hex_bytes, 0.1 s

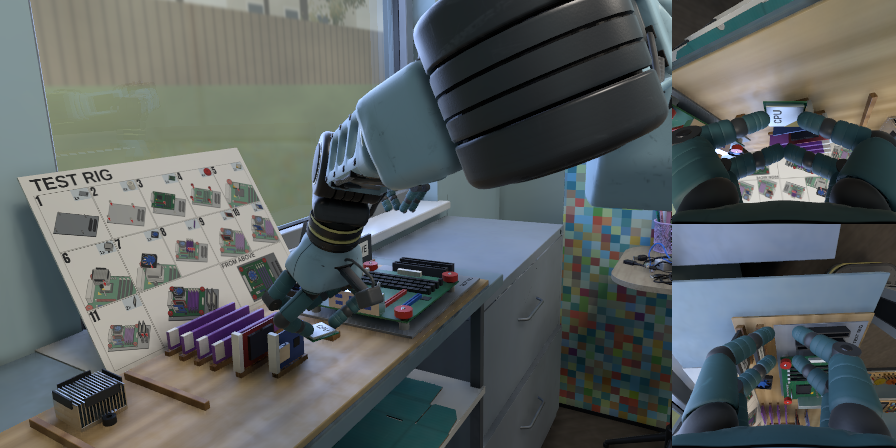R 119 207 1077, -8 99 -11, 81 0 -58, 17, tips 19 -17 131, 19 16 132, -19 17 131, -19 -17 131. L -45 265 627, -25 90 35, -82 -1 -57, 23, tips 19 19 109, 19 -20 110, -19 -7 108, -19 7 108. Base. Camera 342, -1 22 98, 100 5 0

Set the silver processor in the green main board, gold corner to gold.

800800800800800800D948008008008008008008008008008008008007B57D08258D77FD9C9ED78008008008008008008008008008007FE7F3800800800
